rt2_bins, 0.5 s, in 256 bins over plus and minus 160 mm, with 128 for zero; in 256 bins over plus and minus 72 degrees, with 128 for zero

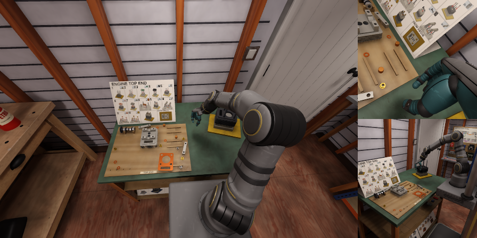R 474 32 170, -30 10 -95, 88 42 -23, 13, tips 12 21 104, 13 58 105, 5 36 63. Base. Camera 17 154 744, 65 -4 -76, -6 -100 0

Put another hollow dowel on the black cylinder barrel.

0 102 178 84 143 119 194 212 128 128 128 128 128 128 128 128 128 128 128 128
